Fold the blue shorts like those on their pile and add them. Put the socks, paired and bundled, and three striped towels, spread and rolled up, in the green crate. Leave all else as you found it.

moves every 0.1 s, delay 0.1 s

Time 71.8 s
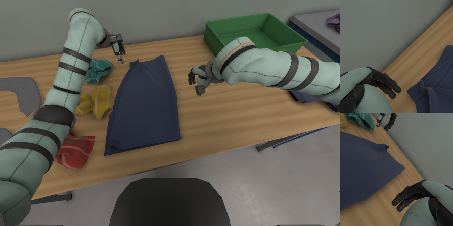C560 R522589328500600500464500593044t513511604i517567605m504568605e603554289 L446594378517599501509499400043t513488604i518433605m503433605e416583292 E500548

R507498488500505499500 L515498500501505500500 B506488523
R507498489500505499500 L516498500501504500500 B506488523
R507498489500504500500 L515499500500504500500 B506488522
R506499490500504500500 L514499501500504500500 B506489521
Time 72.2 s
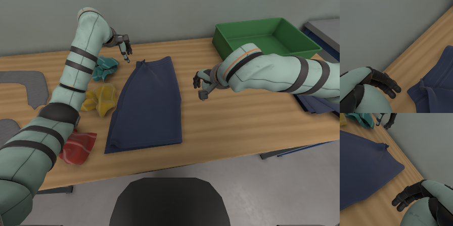C560 R525589323500600500471500596044t513511604i517567605m504568605e606552288 L453594379517599500502500400043t513488604i518433605m503433605e419583294 E500548

R506499490500504500500 L514498500500504500500 B506489521
R504498490500504500500 L513498499500504500500 B505490520
R504498490500504500500 L513498499500504500500 B505490519
R504498490500503500500 L511498498500504500500 B505491518
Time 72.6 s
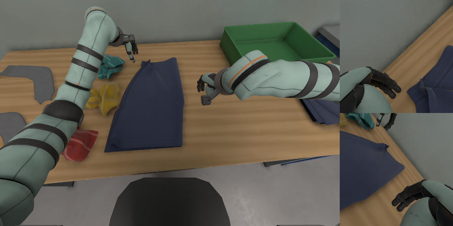C560 R528589319500600500477500597044t513511604i517567605m504568605e607550286 L459594379517599499496499400043t513488604i518433605m503433605e422581295 E500548

R504499492499503500500 L511498499500503500500 B504491517
R503499492499503499500 L510498499501503499500 B504492515
R503498492500503500500 L509498498501503499500 B504493514
R502498493500503500500 L508498499500502500500 B503493513
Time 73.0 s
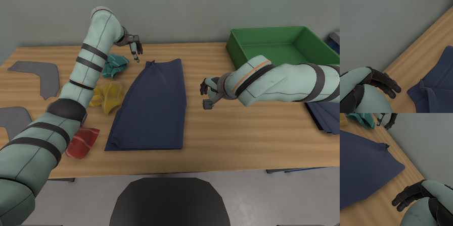C560 R530589316500600500482500598044t513511604i517567605m504568605e608549286 L464594380517598498491500400043t513488604i518433605m503433605e424581296 E500548

R502498494 L507498499500502500500 B503494511
R502498494500502500500 L506498498500502500500 B503495509
R501499495 L505499498500502500500 B502496508
R501499496 L504499498 B501497507
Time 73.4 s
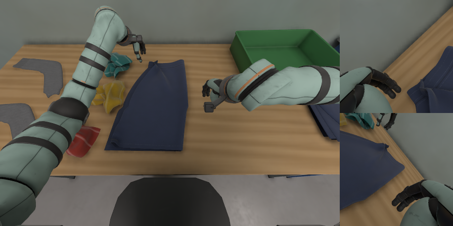C560 R531589314500600500485500599044t513511604i517567605m504568605e609547285 L467594380517599498488500401043t513488604i518433605m503433605e426580297 E500548

R501498496500501500500 L503498498 B501498505
L501498498500501500500 B501498503
hold
hold
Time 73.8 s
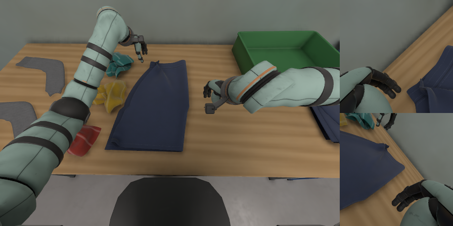C560 R531589313500600500486500599044t513511604i517567605m504568605e610547285 L469594379517599497486500401043t513488604i518433605m503433605e427580297 E500548

hold
R499498508t500501500i500499500m500499500 L503498499t500499500i500501500m500501500
R499499519500499500500t500504500i500498500 L507499499500501501500
R499501529t501509499i500495499m500497499 L511500501501502503500
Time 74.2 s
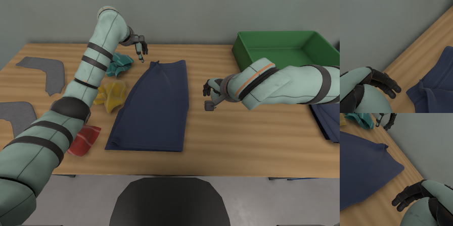C560 R531589316500600499486500599043t513512604i517567605m504567605e610547286 L470594379517599497486499401043t513488604i518433605m503433605e428580297 E500548

R499501535501499500500t500501500i500499500m500499500 L513500502501502503500
R497502538501498500500t500498500 L514501502501501503500
R496503538 L514502502501501503500
R495504538501499500500 L512503502501502503500
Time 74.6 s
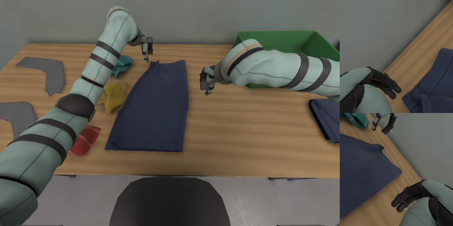C560 R530590332500600499484501599039t513514604i517565605m504566605e607551288 L475595381512599498483500401042t513488604i518433605m503433605e431579298 E500548

R494505538501498500500 L512504502501502503500
R494507537 L511505503501502502500
R494507537502499500500 L511506503501502503500
R493508537502498500500 L510507503501502503500
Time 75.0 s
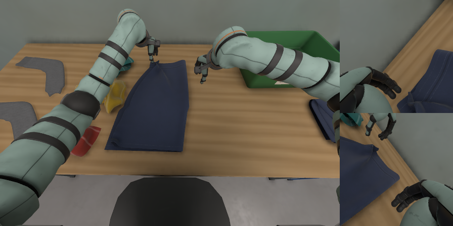C560 R528594349500600498482502598041t513513604i517566605m504566605e600555292 L481598383508600499480500402042t513488604i518433605m503433605e436577299 E500548

R492509537 L509507503501502503500
R491509536501499500500 L509507504501502503500
R491509536501498500500 L509508504501502503500
R491510536502498500500 L507509504501502502500
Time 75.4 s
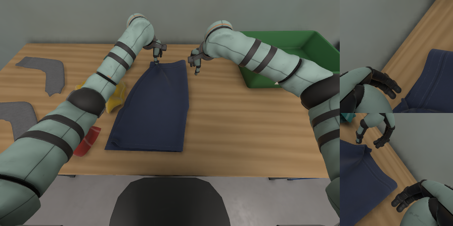C560 R525598365500600498479502598041t513513604i517566605m504566605e591559297 L485602385503600499477500403042t513488604i518433605m503433605e440575300 E500548

R491511535 L507510504501501502500
R489512534502499500500 L506512505
R488514533 L504514506
R486518527501499500500 L497516505
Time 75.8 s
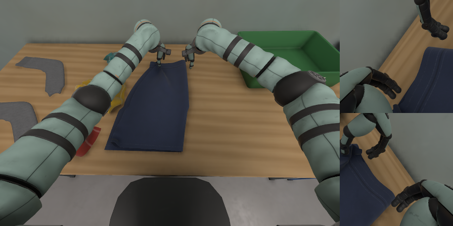C560 R521605381500600499477501597041t513513604i517566605m504566605e577562302 L488608388500600500476500403042t513488604i518433605m503433605e445573301 E500548

R485520521 L489516503
R488516512 L485511501
R493509504502500500500 L484505499
R497503499 L490500497
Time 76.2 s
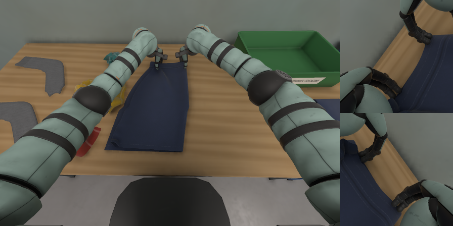C560 R516613389500600499476501597041t513513604i517566605m504566605e561563304 L484614390500600500476500403042t513488604i518433605m503433605e446573300 E500548

L497498497
hold
hold
hold
hold
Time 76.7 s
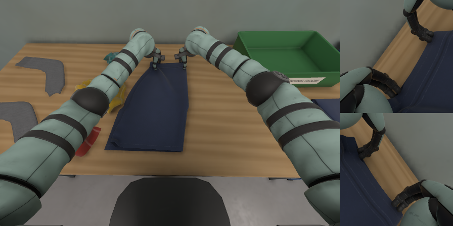C560 R515614390500600500476500597041t513513604i517566605m504566605e560564304 L482615390500600500476500403042t513488604i518433605m503433605e443574300 E500548

R499497498 L499498498
L498498497
R499498497
hold
hold
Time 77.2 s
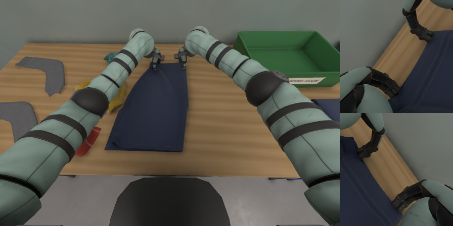C560 R515613390500600500476500597041t513513604i517566605m504566605e560564304 L481615390500600500476500403042t513488604i518433605m503433605e443575300 E500548

hold
R500500498 L500500498
R500505498 L500504498500501500500
R500509498 L500506498
R501510499 L500505498
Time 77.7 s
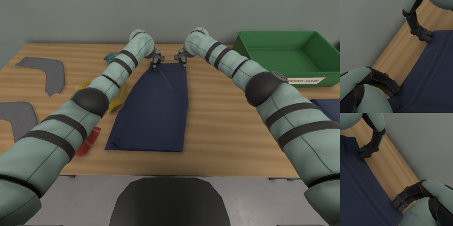C560 R514615390500600500476500597041t513513604i517566605m504566605e560564304 L481616390500600500476500403042t513487604i518433605m503433605e443575300 E500548

R501508498
R501504498500499500500 L500501498
R501503499 Lm500501500
Rt500499501 Lt500501501i500501500
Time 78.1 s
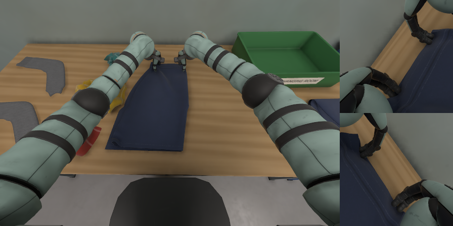C560 R515617390500600500475500597040t512513604i517566605m504566605e558566305 L482617390500600500475500403041t513487604i518433605m503433605e444575301 E500548

R501502499t500499501 L500502499
hold
Ri501501500m500501500
hold
Rt501498500 Li500500501
hold
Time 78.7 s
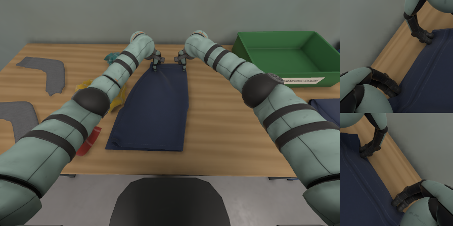C560 R515617390500600500475500597041t513513605i518566605m504566605e558565305 L482617390500600500475500403041t512487605i518434606m503434605e444575301 E500548

hold
Rt500504500i499495500m500495500 Lt500495500i500505500m500505500
Li500506500
Rt500505500 L499502499i500507500m500505500
R501502499i500495500m500495500 L499502499t501494500i500507500m500505500
Ri500495500m500495500 Li500508499m500505500
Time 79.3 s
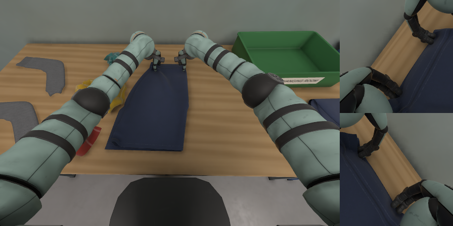C560 R515617390500600500475500597036t512514604i518562605m504562605e558565305 L482617390500600500475500403035t512486605i518438606m503438605e444575301 E500548

Rt500505500i500495500m500495500 Lt500494499i500508499m500505500
Ri500495500m500495500 Lt500498499i500508499m500505500
Ri500495500m500495500 L500501499m500505500
Rt501506500i500494500m500495500 Lt500499500i500506500m500506500
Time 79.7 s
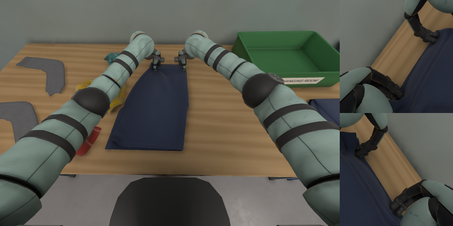C560 R515617390500600500475500597030t512516605i518558605m504558605e558565305 L482617390500600500475500403029t512485605i518445606m503443606e444575301 E500548

Ri500494500m500495500 L499502498i500506500m500506500
Rt501502500i500493500m500494500 L499502498i500507499m500506499
Ri500493500m500494500 Li499508499m500507499
Ri500492499m500494499 Li499508499m500507499
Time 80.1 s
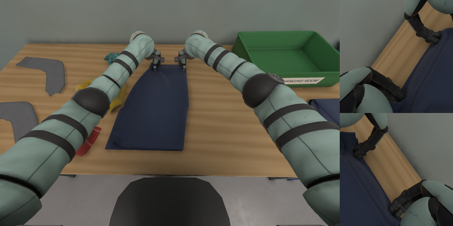C560 R515617390500600500475500597024t512517605i518553606m504553606e558565304 L482617390500600500475500403025t512486605i518449606m503448606e444575301 E500548

Ri500491499m500493499 Li499502499
Ri500491499 Lm500506500
R501503498m500494500 Lm500506500
Ri499497499m500494500 Lm500506499
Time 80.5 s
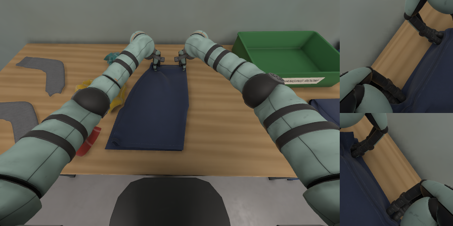C560 R515617390500600500475500597019t512515605i519547607m504547606e558565304 L482617390500600500475500403022t512486605i518451606m503453606e444575301 E500548

Rm500494500 Lm500506499
R501502498m500493499 L499503498t501483497i500508497m501506497
Rt501517497i499489496m500495497 Lt502471492i499516493m501509494
R501503498t502529492i498481492m500492494 Lt504463486i499521490m501512492
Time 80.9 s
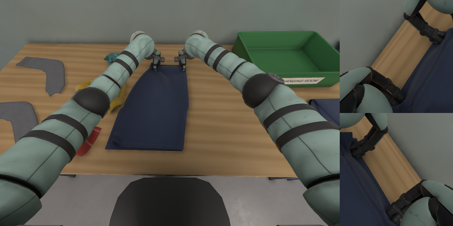C560 R515617390500600500475500597017t513515605i518546606m504543607e558565304 L482617390500600500475500403019t512485605i518452605m503456607e444575301 E500548

Rt504537486i497476488m501489492 Lm501511494
Lt503474489
Rm502490495 Lt503474489
Rt503531486i497480488m502489495 Lt503472488i499516492m501510495
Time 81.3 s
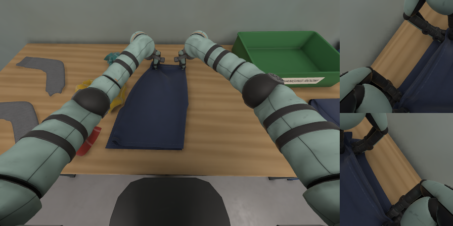C560 R514617390500600500475500597002t514524604i518538604m503539604e558565305 L482617390500600500475500403002t513474603i517459603m503461604e444575301 E500548

Lm502511495
Rt503532486m502488494 Lt504471488i499517492
Lt503470487i498518492m501512494
R502502499 Li498518491
Lt503468486i498519490
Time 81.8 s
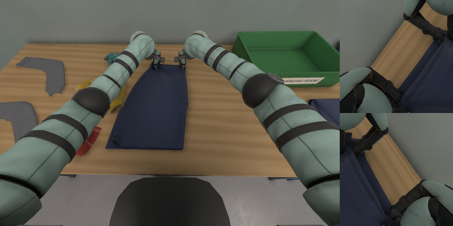C560 R514617390500600500475500597001t514525604i518538604m503538605e558565304 L482617390500600500475500403001t513475604i517460604m503462605e444575301 E500548

Rt503533485
Lt504467485
Li498519489
L498502498
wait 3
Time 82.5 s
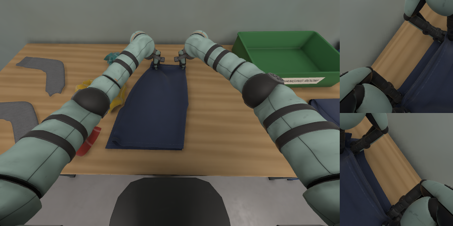C560 R514617390500600500475500597001t514525604i518538604m503538605e558565304 L482617390500600500475500403001t513475604i517461604m504462605e444575301 E500548

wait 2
R501497498501501500500 L498498498
R502491497 L498492497501500500500
R502485495502500501500 L498485495502500500500
R502479493504500501500 L499479493503499500500
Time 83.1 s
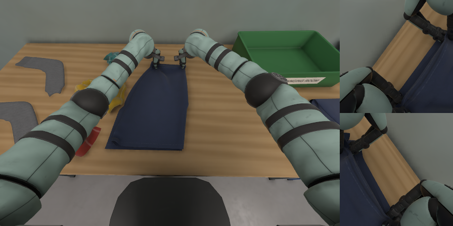C560 R514614389500600501476499597001t514525604i518539604m503538605e560565304 L482615389500600501475501403001t513475604i517461604m504462605e443575300 E500548

R502476491505500501500 L499477491504500499500
R502477489506500501500 L499478489506500498500
R501479488507500502500 L499478489507500498500
R501481488507500502500 L499480489507500498500
